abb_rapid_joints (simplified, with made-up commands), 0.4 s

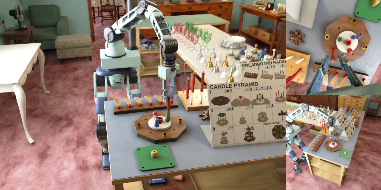R joints -39 54 -32 69 29 64 -25, 606 230 147, 0 0 -100, 50 -86 0, 34. Torso joints 358. Base. Camera 1815 -101 794, -88 14 -45, 17 99 -2
MoveAbsJ [-39.0,54.0,-31.9,69.1,28.6,64.4,-24.6], v10, fine, tool0;
g_MoveTo 34.4;
Set_torso [357.8];
Set_base [0.0,0.0,0.0];

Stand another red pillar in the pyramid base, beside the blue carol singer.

MoveAbsJ [-39.7,51.0,-32.7,68.0,27.0,68.1,-22.5], v100, fine, tool0;
Set_base [0.0,-0.2,0.0];
